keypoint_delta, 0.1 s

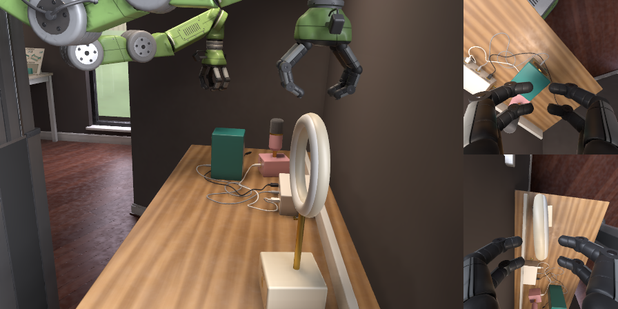R 156 100 681, 0 100 0, -100 0 -5, 52, tips 19 -34 133, 18 34 133, -18 34 133, -18 -34 133. L -60 202 1404, 0 100 0, -61 0 79, 21, tips 18 18 130, 18 -19 130, -18 -18 130, -18 18 130. Base. Camera 1292, 1 30 95, 100 -4 0

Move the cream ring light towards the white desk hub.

R500503499504500501495500501t500499500i500500500m500500500r500500500 L500499499t500501500i500499500m500500500r500500500 B500500500
